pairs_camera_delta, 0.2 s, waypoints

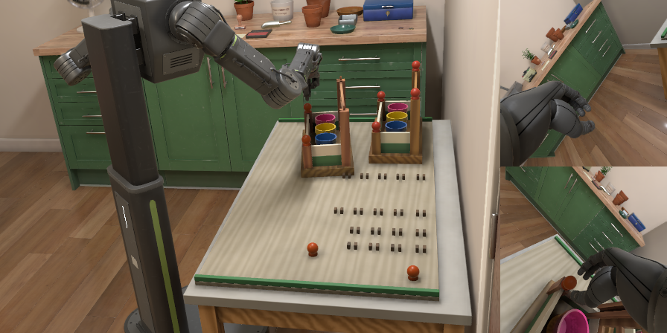R 200 -248 2182, 9 90 42, 9 -43 90, 27, tips 13 20 104, 20 60 106, 5 60 105, -8 34 55, -18 33 50. L -336 -357 2390, 8 89 44, -53 41 -74, 16, tips 12 -25 105, 20 -53 106, 5 -54 105, -8 -34 56, -18 -33 50. Base. Camera 910, -10 -90 -43

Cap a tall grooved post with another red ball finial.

R: position x=-9 y=+27 z=-101 rotation rx=+0.0 ry=-0.1 rz=+0.1 grip=+13 thumb thumb_x=+0 thumb_y=-7 thumb_z=+0 index index_x=+0 index_y=+6 index_z=+0 middle middle_x=+0 middle_y=+6 middle_z=+0 ring ring_x=+0 ring_y=+0 ring_z=+0 little little_x=+0 little_y=+0 little_z=+0 | L: position x=+0 y=+0 z=+0 rotation rx=+0.5 ry=-0.2 rz=+0.3 grip=+1 thumb thumb_x=+0 thumb_y=+0 thumb_z=+0 index index_x=+0 index_y=+0 index_z=+0 middle middle_x=-1 middle_y=+0 middle_z=+0 ring ring_x=+0 ring_y=+0 ring_z=+0 little little_x=+0 little_y=+0 little_z=-1 | base forward=+0 left=+0 turn_left=+0.0
